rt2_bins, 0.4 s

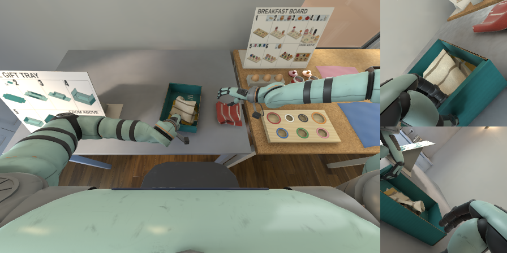R 459 -160 922, 20 36 -91, 46 79 41, 47, tips 13 9 105, 18 69 106, 3 69 106. L 362 58 850, 9 -2 -100, -98 15 -9, 8, tips 14 -28 105, 19 -49 106, 4 -49 106. Base. Head 0 60. Camera 95 -1 1403, 43 0 -90, 0 -100 0

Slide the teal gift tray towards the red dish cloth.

0 128 128 128 128 128 128 105 128 128 128 128 128 128 128 128 128 128 128 128 128 128 128 186 127 134 128 128 123 128 128 122 128 128 128 128 128 128
